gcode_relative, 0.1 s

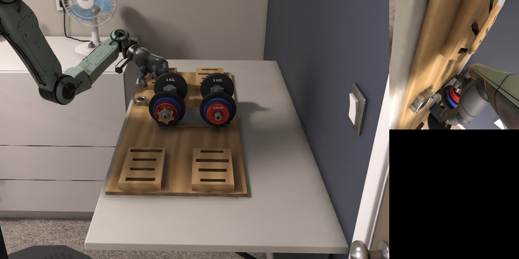R 547 -8 75, -36 -90 -23, 92 -30 -25, 44, tips 19 13 148, 21 100 150, 8 53 89, -14 48 80. Base. Camera -144 -1385 738, 46 75 -48, 85 -52 1

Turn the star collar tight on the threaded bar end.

G91 G1 X2.6 Y-1.2 Z0.0 A0.0 B0.0 C0.0 S49.7
M100 (index) -0.9 -0.2 0.7
